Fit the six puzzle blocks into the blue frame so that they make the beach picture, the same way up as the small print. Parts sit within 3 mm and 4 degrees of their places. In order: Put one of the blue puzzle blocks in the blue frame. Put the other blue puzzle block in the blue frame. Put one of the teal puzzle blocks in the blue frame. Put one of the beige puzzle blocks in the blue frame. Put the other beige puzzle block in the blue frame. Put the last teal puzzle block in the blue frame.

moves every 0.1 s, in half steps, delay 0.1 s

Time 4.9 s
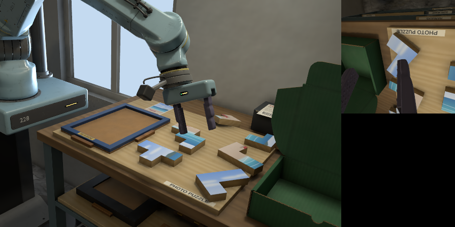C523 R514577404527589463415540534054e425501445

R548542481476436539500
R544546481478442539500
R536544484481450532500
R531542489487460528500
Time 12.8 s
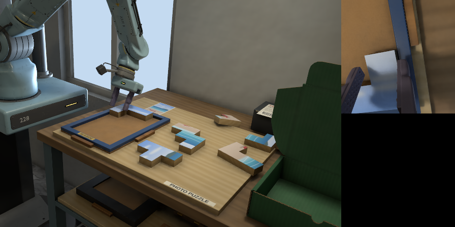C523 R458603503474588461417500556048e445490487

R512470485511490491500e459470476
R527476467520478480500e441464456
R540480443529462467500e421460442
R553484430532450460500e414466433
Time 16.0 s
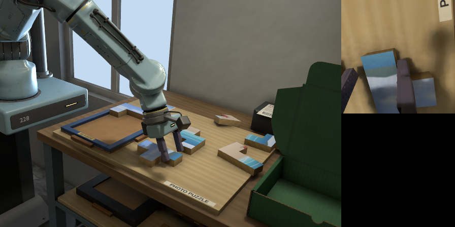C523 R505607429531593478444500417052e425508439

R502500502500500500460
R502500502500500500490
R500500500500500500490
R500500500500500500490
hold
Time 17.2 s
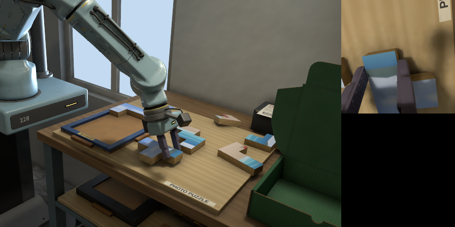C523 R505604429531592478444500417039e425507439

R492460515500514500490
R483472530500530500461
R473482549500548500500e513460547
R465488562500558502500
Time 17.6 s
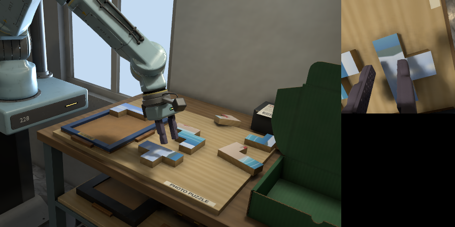C523 R502596434528592474431500427026e424500444

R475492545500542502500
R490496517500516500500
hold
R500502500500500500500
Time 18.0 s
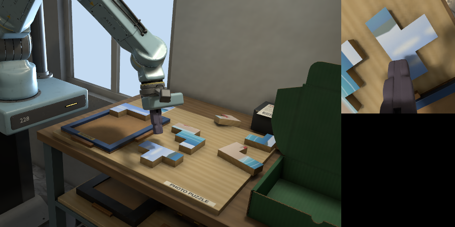C523 R498595441520593468416500446000e426495452

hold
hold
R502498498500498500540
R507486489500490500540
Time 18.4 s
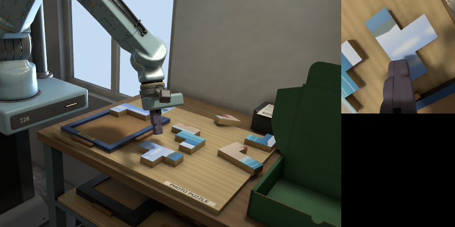C523 R498595441520593468416500446000e426495452

R514474476502482500540
R522478461502470500540
R529492453500462502535
R529502453500462500500
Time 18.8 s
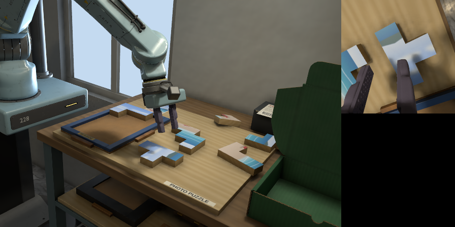C523 R502591435525593473426500432040e423495449

R524508461500468498500
R515520472500478500500
R512528485500486500500
R507520493500492500500
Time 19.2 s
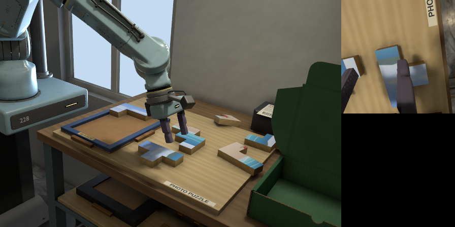C523 R506594428530593479442500418054e422502441

hold
hold
hold
R492516505500500498500
R489532509
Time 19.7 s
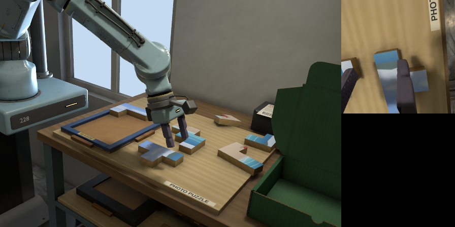C523 R507596427531593479444500417054e422505440

R491542507e510516495
R496542502498502500500e511520493
R498532502e511518495
R500520504500500500460e508510497
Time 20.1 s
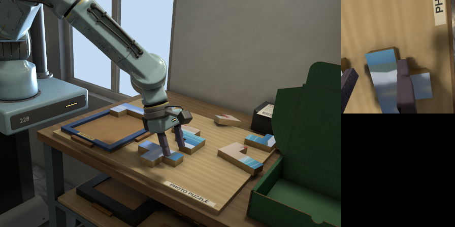C523 R505604428531593479444500417054e424507439

R500510502500500500460e504504500
R500504500500500500460e502502502
R502502502500500500460
R502500502500500500490
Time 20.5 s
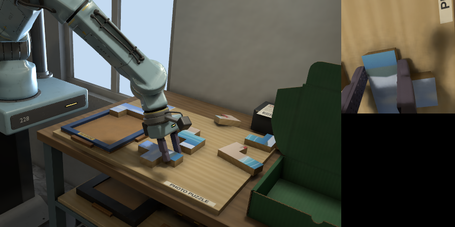C523 R505607429531592478444500417039e425509439

R500500500500500500490
R500500500500500500490
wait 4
R500490500
R500480500
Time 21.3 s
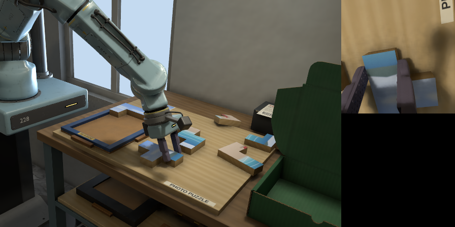C523 R505607429531592478444500417038e426509439

R500464500
R498456502500502500500
R490460515500514500500
R481472530500530500500
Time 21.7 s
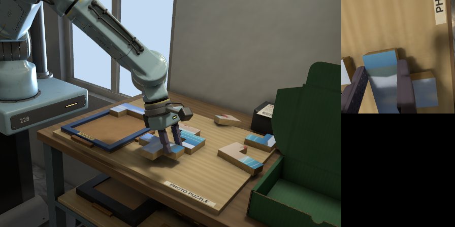C523 R505600429531592478443500418038e423505440

R473480549500546500500
R465486562500560502500e520458556
R458490577500572502500e527462561
R453494584500578500500e531468563
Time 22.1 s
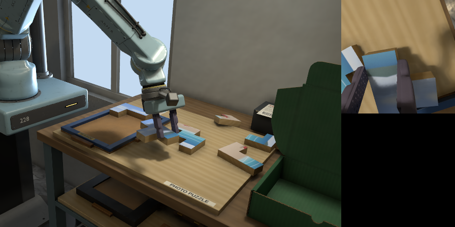C523 R500595439523593470420500440038e426496450

R449496590498582500500e531476561
R447500590500584502500
R449504590500582502500
R453504586500578502500
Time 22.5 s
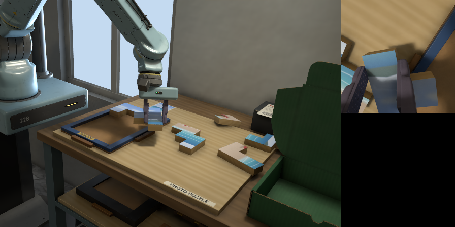C523 R489594458501593462400500497038e432490463

R460508575500566502500
R469512562500552500500
R477518545500538500500
R485520528500526500500
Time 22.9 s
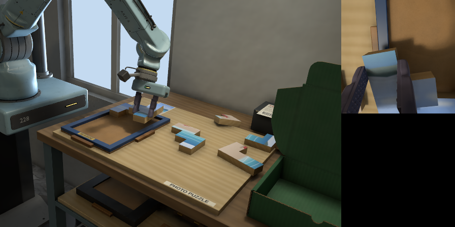C523 R480596474483592466411500545038e437490471

R493514513
R498506504502504500500
hold
hold
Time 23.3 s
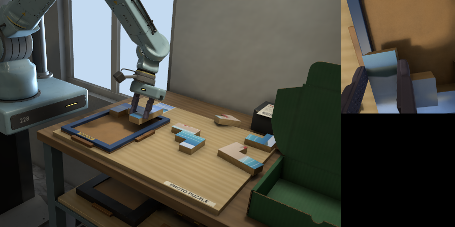C523 R478599478479592468417500556038e439491471

hold
hold
R502502498
R502506498
R500510498
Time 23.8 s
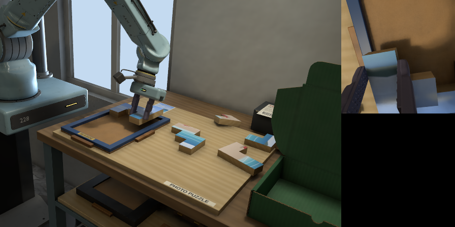C523 R478599478479593469417500556038e439492471

R500512500
R500512500
R498510502e505510493
R498510502
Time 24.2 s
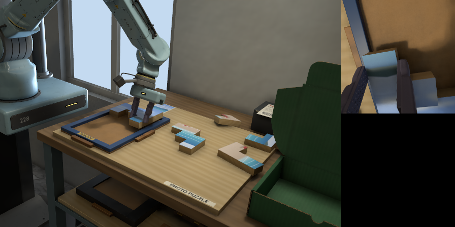C523 R478602478479593469417500556038e440493471

R498510500
R500512500
R500510502
R500510500
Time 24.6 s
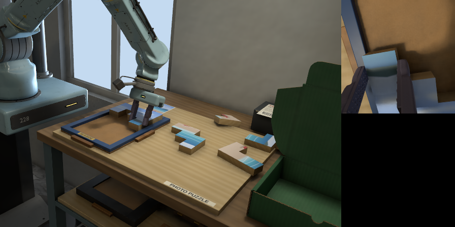C523 R478605478479593469417500556038e442495470

R500506500
hold
hold
hold
R500502500500500500510
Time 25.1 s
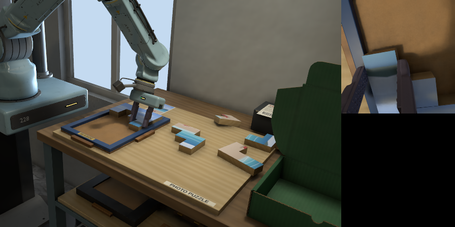C523 R478606478479593469417500556038e442496469

R500502500500500500507
R500500500
hold
hold
hold
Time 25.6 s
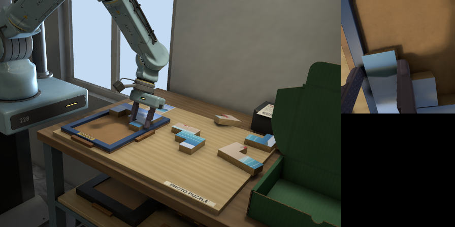C523 R478606478479593469417500556045e442496469

R498498500
R498494500
R498488502
R500484500500500500509
R500476500
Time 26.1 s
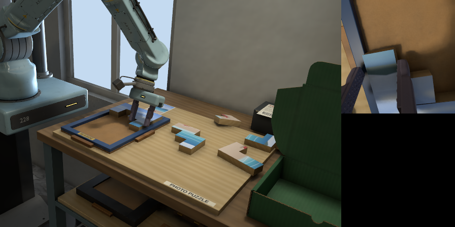C523 R477604478479593469417500556045e442495470

R504468500502498498500
R522470498509488491500
R546478493518478480500
R573484490525464467500
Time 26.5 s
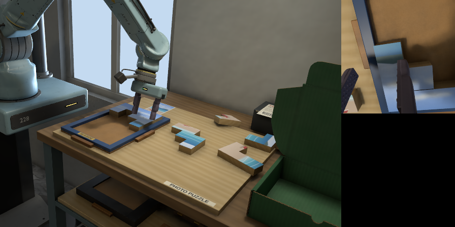C523 R481598478485595472414501551054e438491470

R597484487528452459500e467512441
R611486484516444464500e488530445
R621490481505440469500
R625494486493438477500
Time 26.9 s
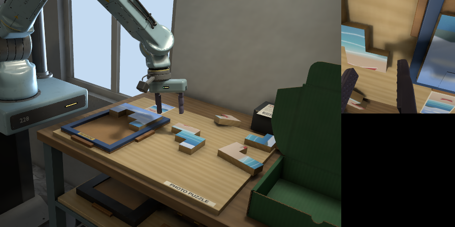C523 R502594475518598487404520517054e432493459

R625494486488438479500
R628496490484440480500
R628498494480442480500
R628500494476442481500
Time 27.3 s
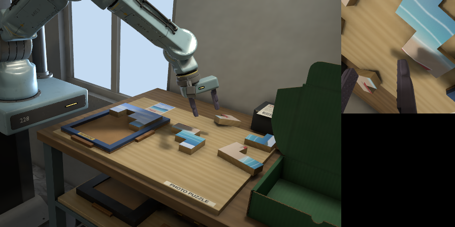C523 R529593472537592491410533472054e440504457

R624500492474444483500e553572510
R611502482467452494500e559574524
R596506475462460504500
R577510469463468512500
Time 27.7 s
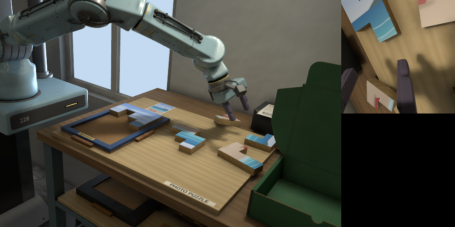C523 R554593469548587488431528433054e453519460

R560512461466474518500
R544514463472480517500
R529518473481488512500
R516514482489494507500
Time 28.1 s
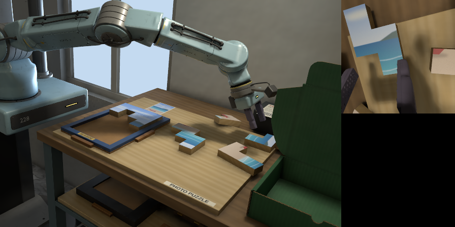C523 R566595462541588476442504418054e464533472

R505508491
R500500498498500500500
hold
hold
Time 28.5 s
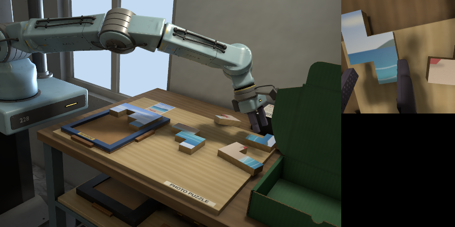C523 R567597460539588474444500417054e467538475

R496510502
R491526507
R490538505
R494540503
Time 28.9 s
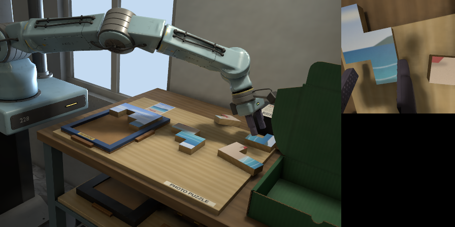C523 R566601461539588473444500417054e467538474

R498536502
R500526502500500500460
R502514504500500500460
R502504504500500500460
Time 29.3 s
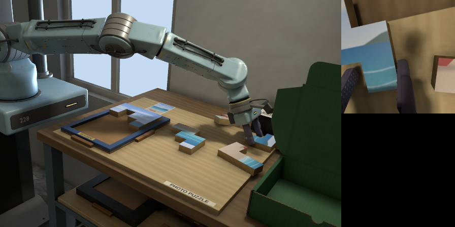C523 R566607461539588473444500417050e467541474

R500500502500500500460
R500500500500500500490
R500500500500500500490
R500500500500500500490
hold
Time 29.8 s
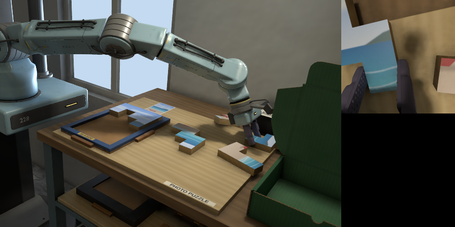C523 R566608462539588473444500417038e467541474

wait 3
R500492500
R500480500
R500464500
R498456500500502500500
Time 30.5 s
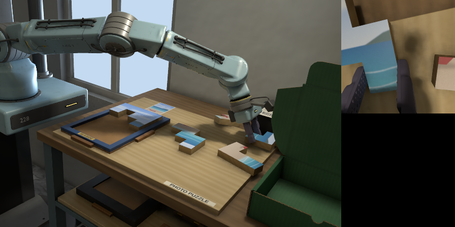C523 R566605462539588473444500417038e467540474

R490466499500514500500
R480480498500528500500e494476503
R466490500500546500500e497474508
R454492499500562500500
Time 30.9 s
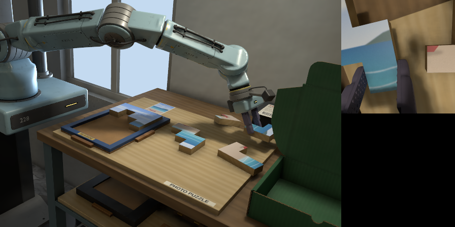C523 R563599461534588468432500427038e466535475

R444490500498574500500
R438492501498582500500
R436494503498584500500
R434494505500584500500
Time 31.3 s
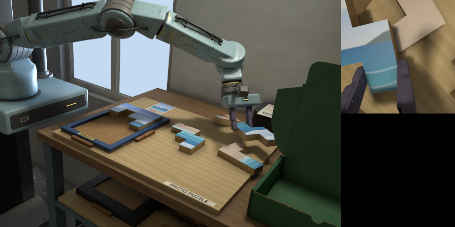C523 R550597461512588454403500475038e466528480

R434494505500584500500e505500513
R434496505500586502500e503506510
R436498507500584502500e502506504
R437498509500584502500e499504494
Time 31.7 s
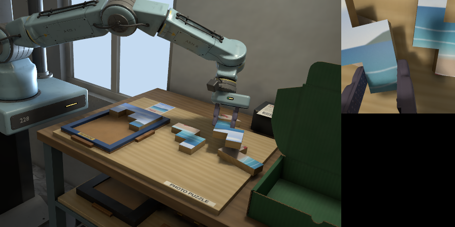C523 R536596462483588456407500538038e467527484

R435498509500586500500
R437500509500586500500
R439498511500584502500
R439498513500584502500
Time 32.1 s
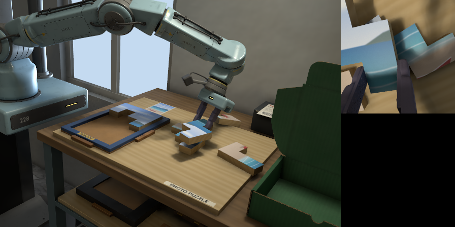C523 R522595464460588476449500586038e465526481

R439500513500584500500
R441500512502584500500e461472440
R443500512502586500500e453468435
R445500512502584500500e449464437
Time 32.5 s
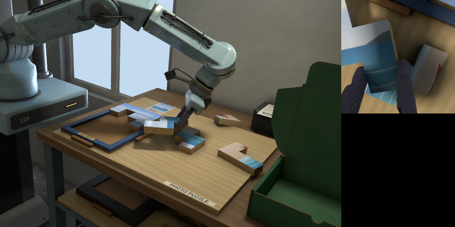C523 R509596467454588505510500600038e459520470

R445500512500584500500e443458442
R447500510500584500500
R447502512502584500500
R447502512502586500500
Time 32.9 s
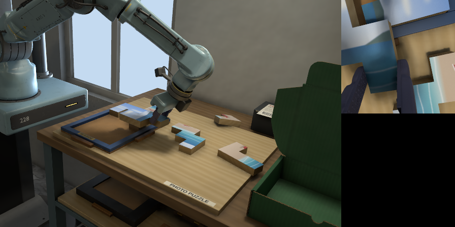C523 R498596469465589531567500574038e447511458

R451502507502584500500
R453502507500584500500
R450504505500586500500e428448484
R450504503500584500500
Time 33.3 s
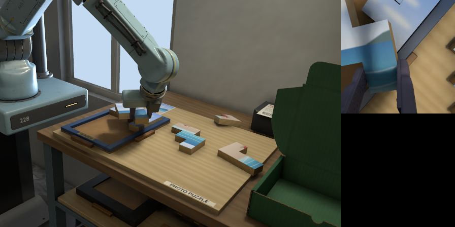C523 R487597471491588546598500520038e432500452

R452506501502580500500
R456506503500572500500
R464506500500560500500
R472508499500550500500
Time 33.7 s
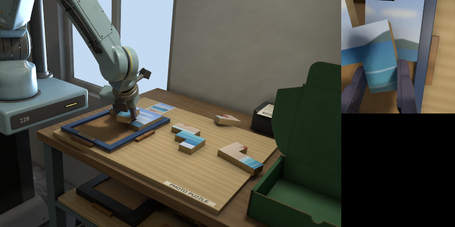C523 R477598472518588543593499463038e418490451

R480510500500534500500
R486510500500520500500
hold
R498502500500502500500
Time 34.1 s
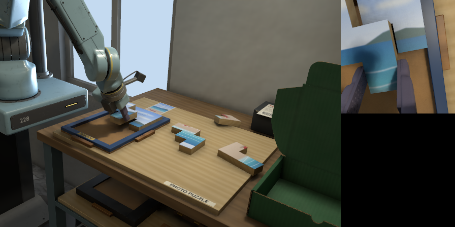C523 R473600471527588538582499443038e413487450

hold
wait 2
R500502498
R500504498
R500506498
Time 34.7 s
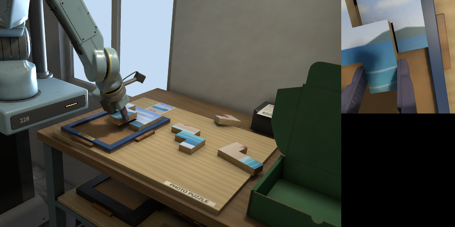C523 R473600471528588538582499442038e413488450

R500510500
R500512500
R502510502
R502510502
